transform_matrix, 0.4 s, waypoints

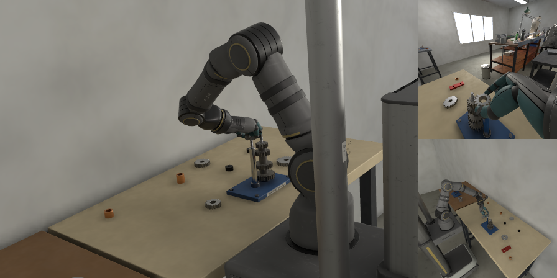R 402 -218 165, 32 -67 -67, -90 -43 0, 17, tips 13 18 104, 12 59 105, 5 38 54. Base. Camera -487 876 624, 66 -69 -31, -74 -66 -11
matrix: 0.293 -0.901 0.319 0.402 -0.601 -0.433 -0.672 -0.218 0.744 0.005 -0.669 0.165; gripper: 0.017; thumb: 0.013 0.018 0.104; index: 0.012 0.059 0.105; middle: 0.005 0.038 0.054
base: 0.000 0.000 0.000

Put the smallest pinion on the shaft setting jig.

matrix: 0.282 -0.905 0.318 0.402 -0.601 -0.425 -0.677 -0.217 0.748 0.000 -0.664 0.097; gripper: 0.002; thumb: 0.013 0.025 0.103; index: 0.013 0.052 0.104
